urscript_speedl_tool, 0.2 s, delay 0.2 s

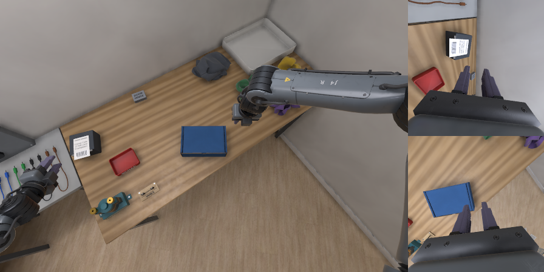R 149 648 321, 0 99 17, 100 0 -1, 27. L -579 670 150, -22 57 79, -16 -82 55, 29. Base. Head 0 69. Camera 930, 0 93 36, 100 0 0

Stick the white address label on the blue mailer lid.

speedl(in_tool([-0.015, 0.000, 0.081, 0.00, 0.00, 0.00]), a=5) # right
rq_move(181) # right
speedl(in_tool([0.002, -0.071, 0.049, 0.00, 0.00, 0.00]), a=5) # left
rq_move(175) # left
set_base([0.000, 0.000, 0.00])
set_head([0.00, 0.00])
